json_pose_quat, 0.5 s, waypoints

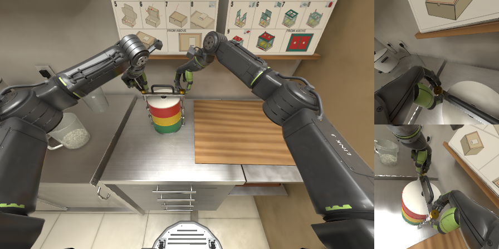R 627 21 226, -16 13 -98, 66 76 -1, 21, tips 15 29 124, 24 65 125, 6 65 124, -10 41 57, -22 40 52. L 630 199 228, 15 -13 -98, -65 -76 0, 22, tips 16 -28 124, 24 -64 124, 6 -66 125, -10 -43 56, -22 -42 52. Base. Head 0 46. Camera 106 1 540, 69 0 -72, 0 -100 0
{"right": {"position": [0.627, 0.021, 0.226], "rotation": [0.096, -0.348, -0.932, -0.032], "gripper": 0.021, "thumb": [0.015, 0.029, 0.124], "index": [0.024, 0.065, 0.125], "middle": [0.006, 0.065, 0.124], "ring": [-0.010, 0.041, 0.057], "little": [-0.022, 0.040, 0.052]}, "left": {"position": [0.630, 0.199, 0.228], "rotation": [0.034, 0.934, -0.343, 0.093], "gripper": 0.022, "thumb": [0.016, -0.028, 0.124], "index": [0.024, -0.064, 0.124], "middle": [0.006, -0.066, 0.125], "ring": [-0.010, -0.043, 0.056], "little": [-0.022, -0.042, 0.052]}, "base": [0.000, 0.000, 0.000], "head": [0.000, 0.800]}

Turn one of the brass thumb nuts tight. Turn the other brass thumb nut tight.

{"right": {"position": [0.624, 0.020, 0.225], "rotation": [0.085, -0.537, -0.838, -0.051], "gripper": 0.000, "thumb": [0.020, 0.069, 0.105], "index": [0.021, 0.044, 0.118], "middle": [0.005, 0.046, 0.116], "ring": [-0.010, 0.041, 0.060], "little": [-0.020, 0.039, 0.055]}, "left": {"position": [0.628, 0.198, 0.227], "rotation": [0.054, 0.841, -0.532, 0.082], "gripper": 0.000, "thumb": [0.020, -0.069, 0.105], "index": [0.021, -0.045, 0.118], "middle": [0.005, -0.045, 0.116], "ring": [-0.010, -0.040, 0.060], "little": [-0.021, -0.039, 0.056]}}
